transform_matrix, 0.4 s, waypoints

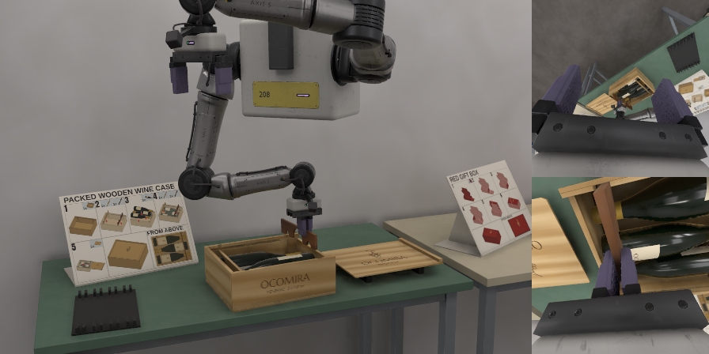R -20 -1 183, 4 5 -100, 80 -60 0, 7. L 607 111 662, 0 0 -100, 0 -100 0, 94. Base. Camera 1602 873 748, -83 -52 -21, -52 85 -2
right matrix: 0.596 0.802 0.037 -0.020 0.801 -0.597 0.045 -0.001 0.058 0.002 -0.998 0.183; gripper: 0.007
left matrix: 1.000 0.000 0.000 0.607 0.000 -1.000 0.000 0.111 0.000 0.000 -1.000 0.662; gripper: 0.094
base: 0.000 0.000 0.000

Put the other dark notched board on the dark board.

right matrix: 0.595 0.803 0.034 -0.029 0.801 -0.596 0.046 0.007 0.058 0.000 -0.998 0.179; gripper: 0.000
left matrix: 1.000 0.000 0.000 0.607 0.000 -1.000 -0.001 0.111 0.000 0.001 -1.000 0.662
